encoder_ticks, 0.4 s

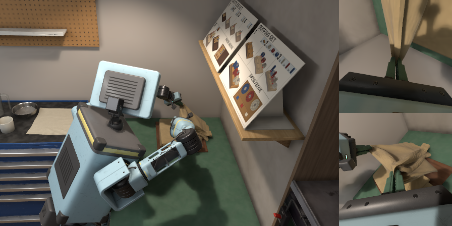R joints 142 3 -118 91 -133 27 106, 597 154 170, 58 62 -53, 52 -78 -33, 4. L joints 123 55 -90 97 51 -67 -68, 683 354 177, 72 16 -67, -64 52 -56, 5. Torso joints 375. Base. Camera -190 -1099 1241, 40 73 -56, 89 -45 4
3663,2082,700,3081,530,2354,3253,4,3447,2670,1028,3154,2633,1282,1279,5,375,0,0,2048

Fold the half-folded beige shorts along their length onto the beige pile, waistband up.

3631,2074,710,3129,433,2398,3270,2,3428,2716,1011,3223,2599,1266,1311,7,376,0,0,2048
